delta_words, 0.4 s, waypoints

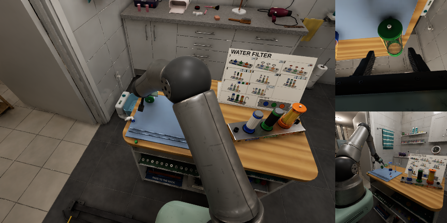R -100 611 649, 3 73 68, -99 -6 10, 67. Base. Camera 713, 0 77 64, 100 0 0

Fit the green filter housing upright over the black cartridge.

R left 3 down 19 away 1 tipaway 1 ccw 4 tipright 4 B500500500
